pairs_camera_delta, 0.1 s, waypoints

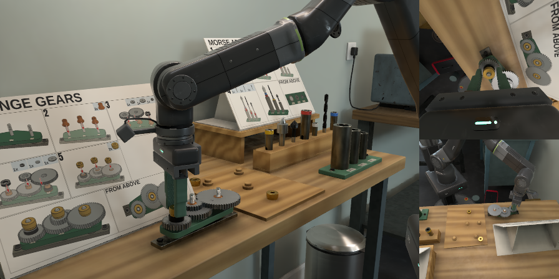R -62 121 790, 0 97 23, -43 -21 88, 33. Camera 365, 0 -97 -23

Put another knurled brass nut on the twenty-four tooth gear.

position x=+5 y=-16 z=+1 rotation rx=+0.1 ry=-7.2 rz=-1.9
